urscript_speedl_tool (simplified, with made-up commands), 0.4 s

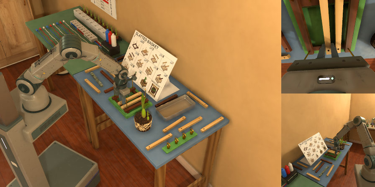R -129 1254 1343, -1 100 1, 59 1 -81, 17. Base. Camera 1298, -1 66 75, 100 2 0

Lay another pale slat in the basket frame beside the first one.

speedl(in_tool([0.000, 0.000, 0.008, 0.00, 0.00, 0.00]), a=5)
rq_move(255)
set_base([0.000, 0.000, 0.000])
